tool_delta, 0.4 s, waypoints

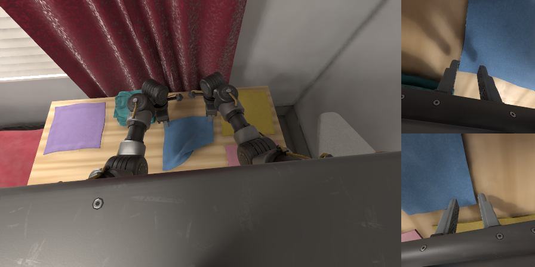R 45 736 420, 0 100 -7, -3 7 100, 34. L -163 735 388, 1 100 -7, 19 -7 -98, 34. Base. Camera 1616, 0 91 40, 100 0 0

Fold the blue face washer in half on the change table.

R499498515 L500499516 B500500500
